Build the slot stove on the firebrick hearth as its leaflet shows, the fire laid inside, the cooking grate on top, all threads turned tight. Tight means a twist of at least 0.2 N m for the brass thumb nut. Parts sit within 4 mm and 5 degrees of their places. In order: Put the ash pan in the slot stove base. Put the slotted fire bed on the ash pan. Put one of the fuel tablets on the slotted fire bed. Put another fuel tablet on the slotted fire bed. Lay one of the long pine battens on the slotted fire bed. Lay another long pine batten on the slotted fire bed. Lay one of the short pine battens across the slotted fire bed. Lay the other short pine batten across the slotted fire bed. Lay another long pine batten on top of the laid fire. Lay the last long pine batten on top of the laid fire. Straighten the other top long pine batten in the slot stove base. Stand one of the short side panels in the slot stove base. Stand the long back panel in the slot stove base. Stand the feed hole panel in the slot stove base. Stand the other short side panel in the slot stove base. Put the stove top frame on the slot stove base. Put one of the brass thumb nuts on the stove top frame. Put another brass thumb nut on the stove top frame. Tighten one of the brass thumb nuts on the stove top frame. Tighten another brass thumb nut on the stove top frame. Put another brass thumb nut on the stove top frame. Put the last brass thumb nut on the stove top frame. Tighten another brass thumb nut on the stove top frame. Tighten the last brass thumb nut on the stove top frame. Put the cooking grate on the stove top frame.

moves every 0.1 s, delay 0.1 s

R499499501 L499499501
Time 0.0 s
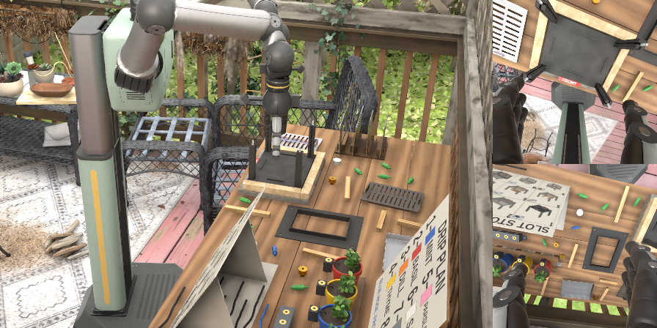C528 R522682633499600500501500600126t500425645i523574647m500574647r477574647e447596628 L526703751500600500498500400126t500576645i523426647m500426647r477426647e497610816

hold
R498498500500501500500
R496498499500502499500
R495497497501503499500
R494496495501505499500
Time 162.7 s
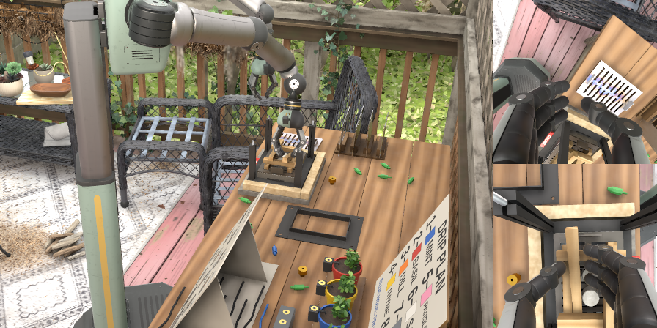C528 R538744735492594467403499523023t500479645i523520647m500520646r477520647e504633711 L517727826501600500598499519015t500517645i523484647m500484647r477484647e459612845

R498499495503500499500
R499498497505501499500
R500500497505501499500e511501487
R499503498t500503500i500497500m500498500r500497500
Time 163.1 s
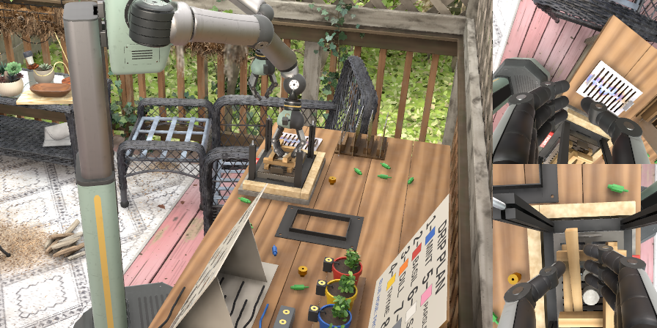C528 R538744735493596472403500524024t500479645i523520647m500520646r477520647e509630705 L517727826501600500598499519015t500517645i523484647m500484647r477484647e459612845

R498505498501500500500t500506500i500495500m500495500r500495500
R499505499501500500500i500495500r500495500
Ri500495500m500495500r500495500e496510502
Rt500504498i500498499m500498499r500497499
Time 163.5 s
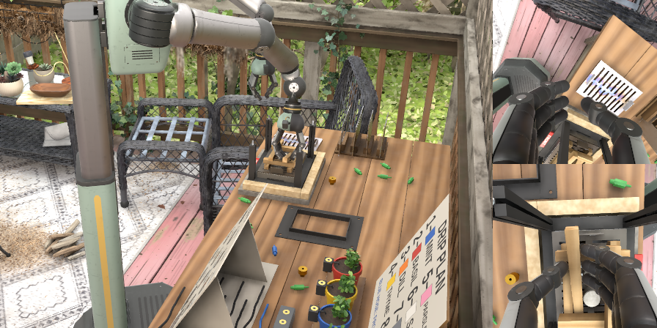C528 R538746735493596473403499524015t500483645i523516647m500516647r477516647e509632704 L517727826501600500598499519015t500517645i523484647m500484647r477484647e459612846

Rt500509496i500495498m500496498r500495498
Rt500512495i500495498m500495498r500495498
Ri500495498r500495498
Rt500513495i500493498m500494498r500493498
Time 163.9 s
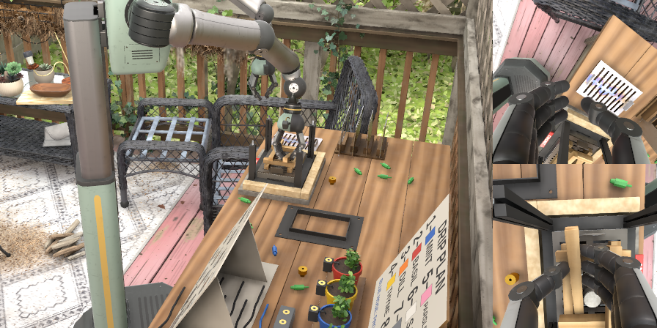C528 R538746734493596473403499524012t500485644i523515646m500515646r477515646e509633704 L517727826501600500598499519015t500517645i523484647m500484647r477484647e459612845

Rt500512495
hold
hold
Rt500511496i500494498
R499499499
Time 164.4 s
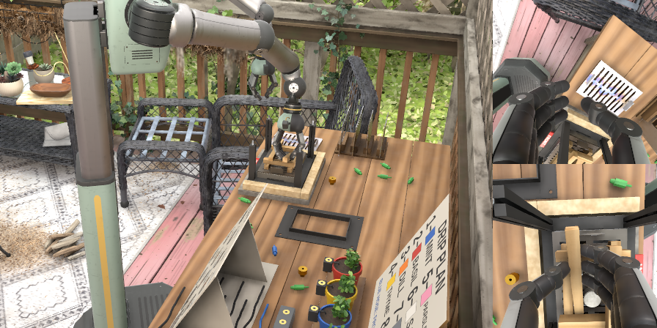C528 R538746735493596473403499524012t500486644i523515646m500515646r477514647e509633704 L517727826501600500598499519015t500517645i523484647m500484647r477484647e459612845

Rt500510496m500495499r500494498
hold
Rt500509496i500495498
Rt500509497
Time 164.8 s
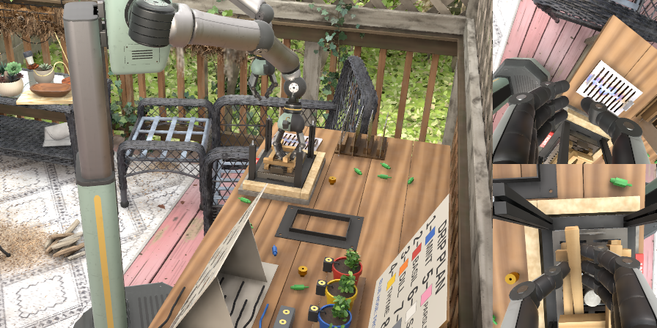C528 R539746735493596473403499524012t500485644i523515646m500515646r477514647e508634704 L517727826501600500598499519015t500517645i523484647m500484647r477484647e459612845

Rt500508497m500496498r500495498
R498498495
R497495492501500500500t500508497m500496499
R497494492504500499500e516495479
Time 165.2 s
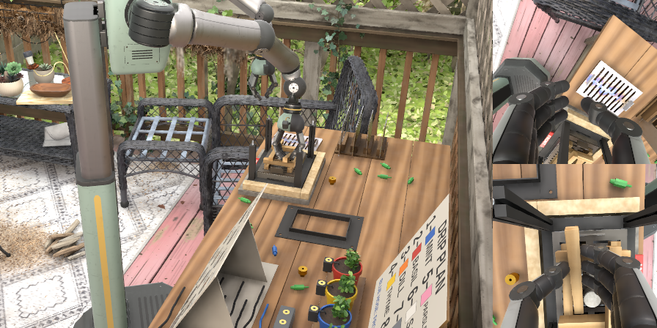C528 R538746734493596473403499524012t500485645i523514646m500515646r477514646e509633704 L517727826501600500598499519015t500517645i523484647m500484647r477484647e459612845

R498494494506501498500m500496499e517495473
R499495496508501498500e516495472
R500494498509501498500
R499494499510501497500
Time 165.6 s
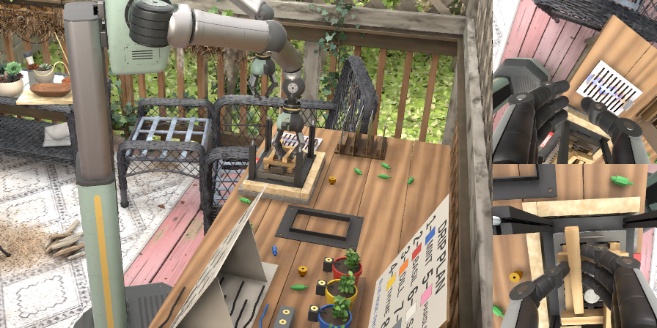C528 R538744733495598483403499525012t500485645i523514646m500515646r477514646e517630692 L517727826501600500598499519015t500517645i523484647m500484647r477484647e459612845

R499494499510501497500
R499494499510501498500
R499494500510501498500
R500493502510501498500
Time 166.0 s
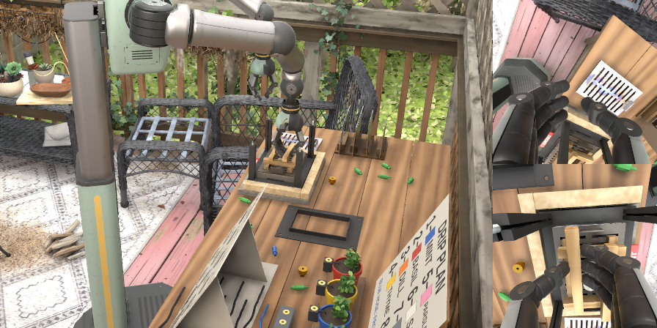C528 R538741733499600499404500526012t500485645i523514646m500515646r477514646e523626675 L517727826501600500598499519015t500517645i523484647m500484647r477484647e459612846

R501492507509501498500
R502493511506501498500
R502495514503500499500
R501496510
